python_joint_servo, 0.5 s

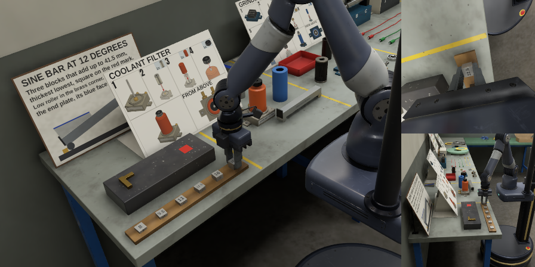R joints -42 37 105 0 38 -49, 343 254 32, 0 0 -100, -100 -2 0, 24. Torso joints 527. Base. Camera -366 861 787, 67 -48 -57, -64 -76 -12
arm.servo_j([-0.730, 0.653, 1.828, -0.001, 0.660, -0.856])
arm.gripper.move(0.024)
torso.move(0.527)
base.move(0.000, 0.000, 0.000)

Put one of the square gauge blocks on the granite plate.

arm.servo_j([-0.724, 0.605, 1.797, -0.001, 0.740, -0.862])
arm.gripper.move(0.012)
